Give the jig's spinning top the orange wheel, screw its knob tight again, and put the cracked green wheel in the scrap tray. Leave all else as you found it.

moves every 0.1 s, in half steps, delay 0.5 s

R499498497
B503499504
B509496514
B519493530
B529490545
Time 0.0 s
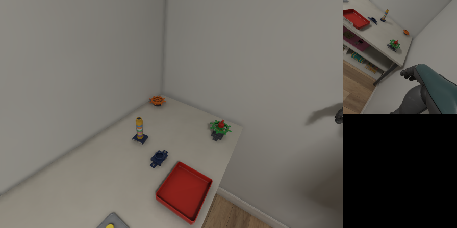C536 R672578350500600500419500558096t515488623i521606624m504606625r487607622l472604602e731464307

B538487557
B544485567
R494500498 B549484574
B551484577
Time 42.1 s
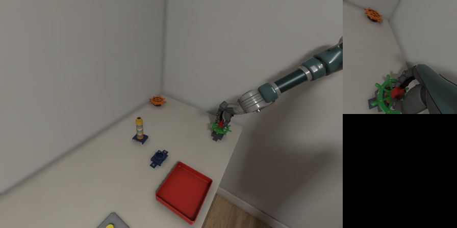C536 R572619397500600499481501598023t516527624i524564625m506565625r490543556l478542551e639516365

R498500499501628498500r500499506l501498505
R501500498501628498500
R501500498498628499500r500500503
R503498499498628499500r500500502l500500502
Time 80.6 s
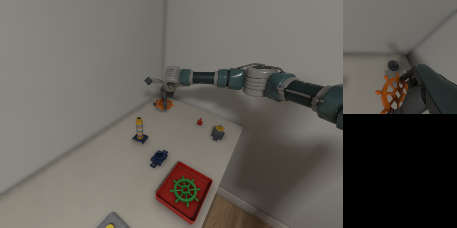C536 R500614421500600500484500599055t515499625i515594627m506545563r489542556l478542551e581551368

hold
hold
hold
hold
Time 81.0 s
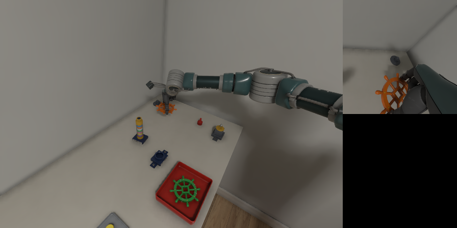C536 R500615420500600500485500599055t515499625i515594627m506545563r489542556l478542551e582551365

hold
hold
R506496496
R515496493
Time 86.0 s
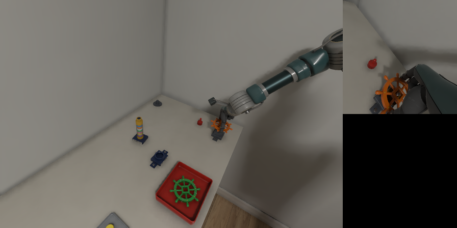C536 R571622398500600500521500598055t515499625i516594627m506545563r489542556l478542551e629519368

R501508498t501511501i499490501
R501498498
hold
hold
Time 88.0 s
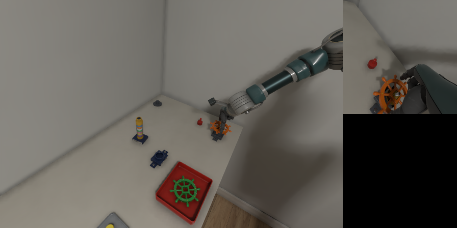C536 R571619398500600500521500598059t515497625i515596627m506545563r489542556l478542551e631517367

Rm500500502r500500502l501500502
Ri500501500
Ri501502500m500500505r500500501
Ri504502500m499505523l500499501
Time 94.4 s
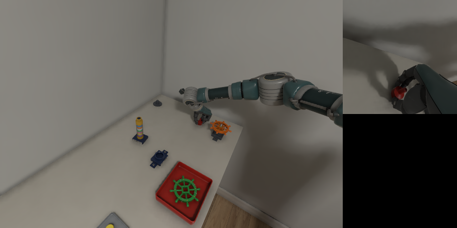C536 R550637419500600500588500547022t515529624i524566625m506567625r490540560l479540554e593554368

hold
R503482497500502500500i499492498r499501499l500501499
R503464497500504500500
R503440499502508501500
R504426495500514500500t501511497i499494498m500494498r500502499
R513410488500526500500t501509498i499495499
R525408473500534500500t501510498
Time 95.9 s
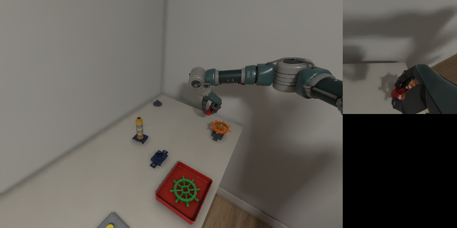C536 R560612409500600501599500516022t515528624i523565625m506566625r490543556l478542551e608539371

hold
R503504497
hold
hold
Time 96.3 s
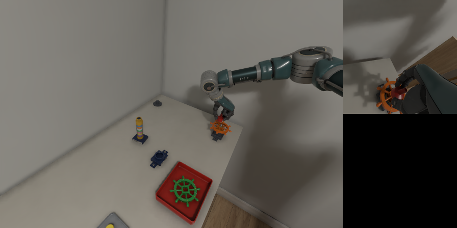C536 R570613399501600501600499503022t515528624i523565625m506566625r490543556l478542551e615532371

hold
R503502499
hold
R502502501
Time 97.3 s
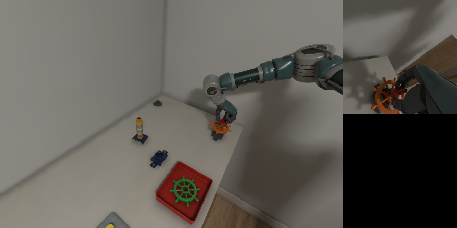C536 R572616398501600500600499503023t515528625i524565625m506566625r490543556l478542551e614533371

R501510496
R503508499
R501498498t501512497i499494498
hold
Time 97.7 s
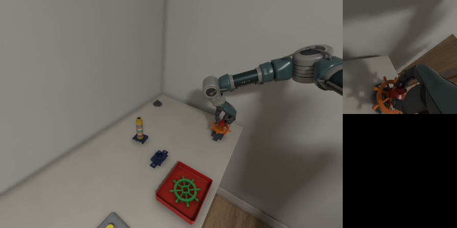C536 R572618398501600500600499503023t515528625i524565625m506566625r490543556l478542551e614534371

Rm500494498
R503498497
hold
hold
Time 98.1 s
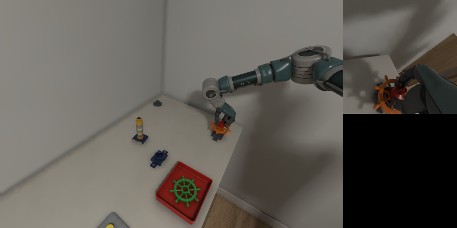C536 R572620398501600500600499503022t515528625i524565625m506566625r490543556l478542551e613534371

R503500497500542500500t501510497i499495499m500496499
R503500497500586500500
R501500496500608500500
R502500494500608500500t502512497m500495498
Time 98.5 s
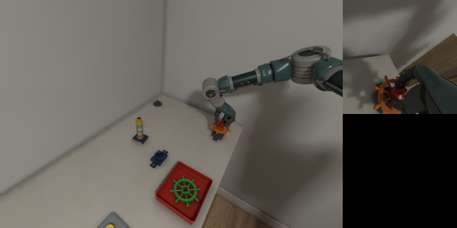C536 R572619398501600500600499503022t515528625i524565625m506566625r490543556l478542551e614534371

R504500495500608500500t502513497i499494498m500494498
R502500494499608502500t502515496i499493498m500493498
R502500494499608502500
R502500494500608500500m500494498
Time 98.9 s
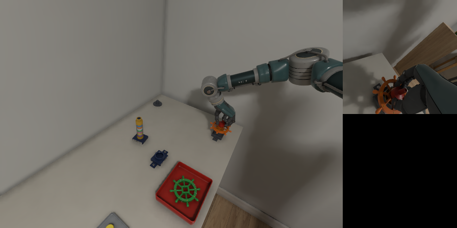C536 R572619398501600500594499466023t515528624i524565625m506566625r490543556l478542551e611537371

R500500494500606500500
R500500494500606500500
R500500494499608502500e541452492
R500500496499602502500
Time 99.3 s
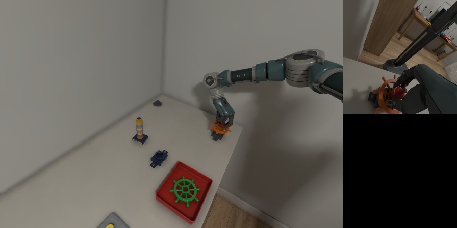C536 R572619398500600500543500410022t515528624i524564625m506566625r490543556l478542551e613535371

R500500496499566502500
R500500496500526500500t502511498i499496499m500496499
Rt501504499i500499499m500498499
Rt501500500i500501500m500501500
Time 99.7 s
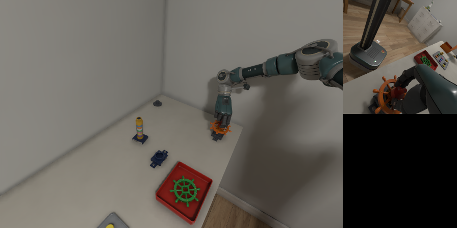C536 R572620397501600500469500405022t515528624i524564625m507566625r490543556l478542551e620525370

Rt500499500i500502500
R499500497501490503500t500499500i500502500m500502500
R499500497501448503500t500498500i500503500m500503500
R498498499500404500500t500495499i500506500m500506500r500499501l500499501
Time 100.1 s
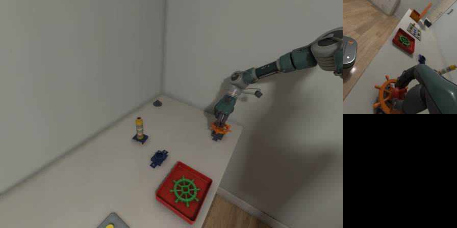C536 R572620397501600499435500424023t515527624i524564625m507566625r490543556l478542551e624520369

R498498499501378498500t500490499i500509500m500509500r500499502l501498503
R500498500501374498500t500492500i500508501r500498506l501498505
R501498498501372498500t500496500r500499504l500499504
R503498499501372498500
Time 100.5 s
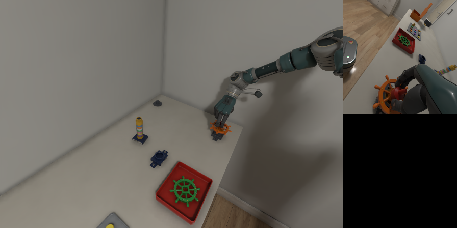C536 R572620397500600500439500420027t515525625i524566625m507567625r490543556l478542551e623522369

R503498499501372498500r500498503l500500502
R500496500500372500500r500498503
R500496500502372501500r500499503
R501498498503374499500r500500502l500500502
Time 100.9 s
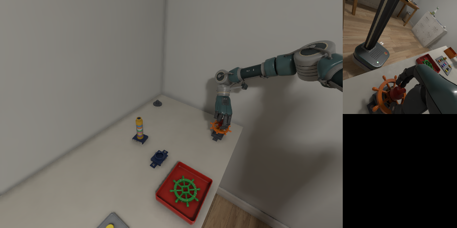C536 R571620397500600500518500402045t515516624i524575625m507576625r490541560l479539555e613534371

R503498497503374499500
R501498496500374500500t501503500i500498499m500498500r500501502l501500502
R501496498500374500500t501504500i500497499r500501501e541452494
R501498498502374501500t500502500i500497500
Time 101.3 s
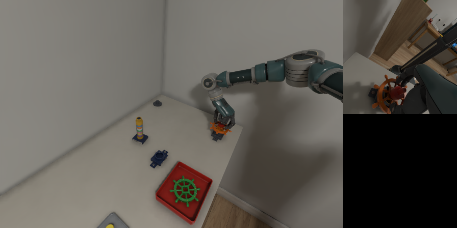C536 R571620397500600499589500454045t514517624i524576626m507577625r490539563l478539557e612536371

R501498498502376501500i500501500
R503498497500376500500t500504500i500498500m500498500r500500499l500500499
R501498496500374500500t500501500i500498500r499500500l500499500
R501498496502382501500t500504500i500496500m500496500e538436474
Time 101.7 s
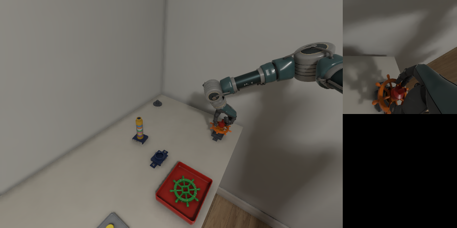C536 R571620397500600500591500540043t515518624i524575625m507576625r490540566l479539559e618528371

R502498494502424501500t500503500i500496500m500496500r500500501l500500501
R501498498499470502500i500496500m500496500
Rt500503500i500496500m500496500
Rt500503500i500496500m500495500
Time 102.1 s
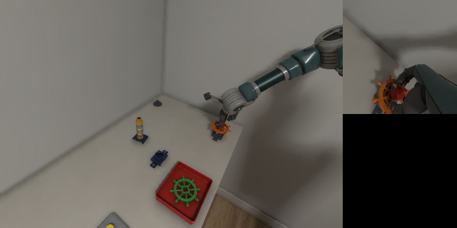C536 R571620397500600500526500597038t515521624i524573625m507574625r490540566l479539559e627513367

Rt500503500i500496500m500495500
Rt500503500i500496500m500501500
Rt500501500i499500500
Rt500504499i499498499m500497499r500500499l500500499
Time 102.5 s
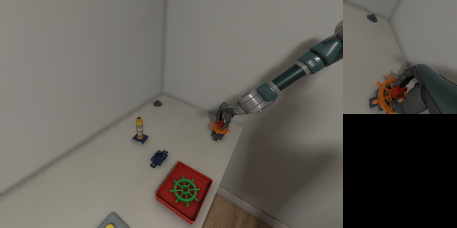C536 R571619397500600500480500598030t515524624i524569625m507570625r490540566l479539560e630508364

Rt501509498i499496499m500494499r500500497l500500497
R501500498t500505499i500497499m500495499l501500497
Rt500506499i500496499r500500497
Rt500507499m499496499r500500497l501501497
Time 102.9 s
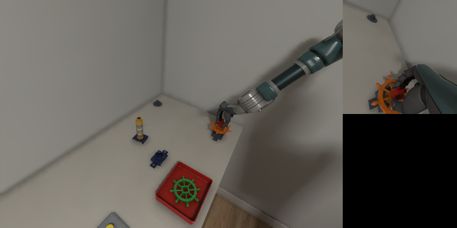C536 R571619397500600500481500598026t515526624i524565626m507568625r490540566l479539560e630508364

Rt500508498i499496499m499495498r500500497
Rt501509498i499495499m500494498r500500497l500500498
R501500498500526500500r500500497l500500498
R500500500500574500500l500500498
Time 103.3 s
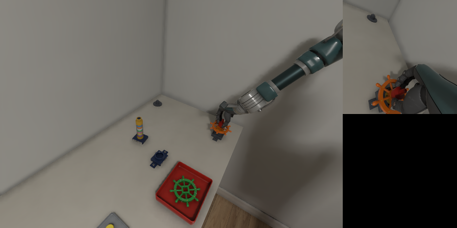C536 R571619397500600500481500598024t515527624i524565625m507567625r490540563l479539557e630508364

R498500499500612500500
R498502499501626498500t501510497i500494498m499494498r500501498l500501498
R501502498499628497500t501512497m499493498
R501500498498628499500t501513497m499492498
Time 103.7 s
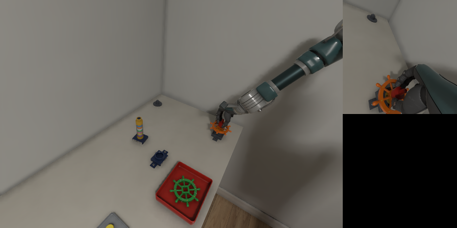C536 R571619397500600500482500598023t515528624i523565625m506567625r490540560l479540555e629509365

R501500496500626500500i499494499r499501499l500501499
R501500496500626500500t502513497
R501502496500626500500r500501499
R501502496498628499500
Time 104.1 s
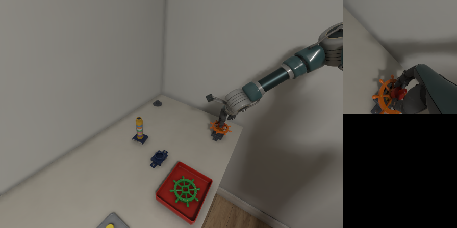C536 R571620398500600501555500583022t515528624i524564625m506566625r490540558l479540552e621522370

R501502496498628499500i498493498r500502499
R501502496500628500500
R501502496502626501500
R500502496501626503500
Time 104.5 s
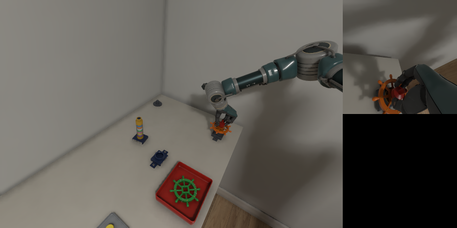C536 R571620398500600500600500509022t515528624i525564625m506566625r490541557l478542551e613534371

R500502496499628502500
R500504496499628502500
R499504497499628502500e543452495
R499502497502628501500
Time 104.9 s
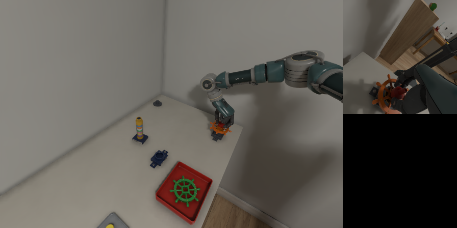C536 R572620398501600500569499428022t516528624i524564625m506565625r490543556l478542551e611537371

R499502497502602501500
R501502498500554500500t499514496
R498502499t500507498i500497499m500497499
Rt501500500i500501500m500499500
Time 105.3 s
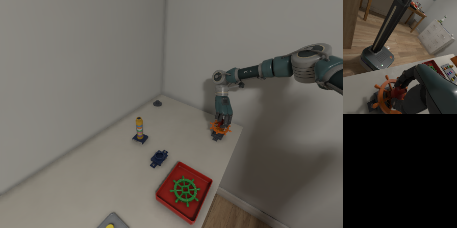C536 R572620397501600499487500401022t516527624i524563625m506565625r490543556l478542551e618528371

Rt501499500m500501500
Rt501499500i500502500m500502500
R501502498502472501500t500499500i500503500m500503500
R501500498502424501500t500498500i500503500m500504500
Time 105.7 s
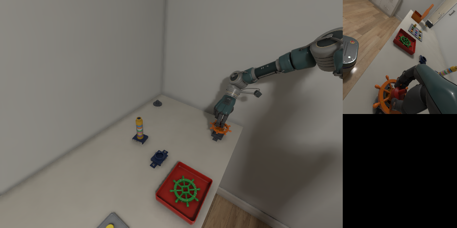C536 R572620397501600499435500424022t515527624i524563625m506565625r490543556l478542551e623521369

R501498498502388501500t499492500i500509500m500509500r500498504l500499503
R500500500500376500500t499491500i500510500m500509500
R500498500501374498500t499495500r500498507l501498506
R503498499501372498500l500499503
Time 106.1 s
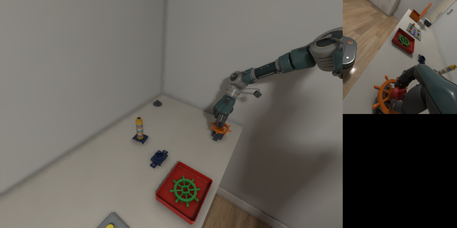C536 R571620397500600499436500423026t516524624i524565625m506566625r490543556l478542551e623522369

R503496499503372499500l500500503
R503498499503372499500r500500502l500500502
R502496501502372501500r500500502
R501498498501372498500r500500502
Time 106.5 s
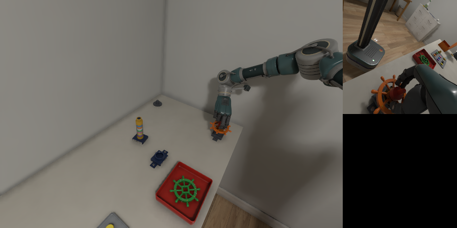C536 R571620397499600499507499400043t515517624i524574625m506575625r490541559l478541554e614534371

R501496498503374499500r500500502l501500501
R501498498502374501500
R503498499500374500500t500502500m500499500l501499501e540454496
R501498496501374498500t500507499i499497500m500497499r500500499
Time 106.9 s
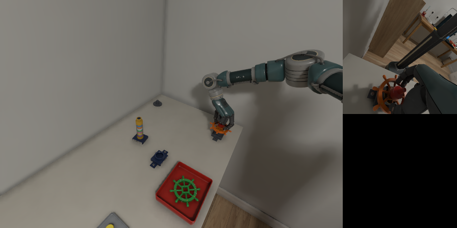C536 R571620397500600500582500443045t515517624i524576625m506577625r490541564l478540558e611537371

R499498497502374501500t500505500i500496500m501495500r500499500
R501498496502374501500t500501500i500500501m501500500
R501498496500374500500t500503500i500499500m500498500r500500499
R501498496500374500500t500501500i500498500m500498500r500501500e540428474
